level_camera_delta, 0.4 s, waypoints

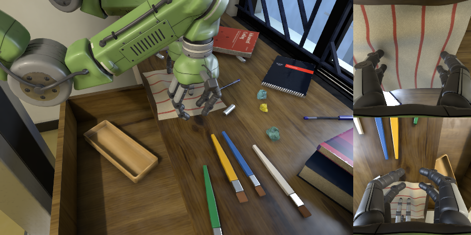R 41 370 419, 0 100 -1, -95 0 -31, 30, tips 18 -23 146, 18 23 147, -18 23 147, -18 -23 147. L 10 442 642, 1 100 0, -27 0 96, 120, tips 18 68 146, 18 -68 147, -18 -68 147, -18 68 147. Base. Camera 1256, 0 69 72, 100 0 0

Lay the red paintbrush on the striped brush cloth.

R500501501500500500499t500501500i500500500m500501500r500500500 L520500515501499501501t500501499i500499499m500500499r500501499
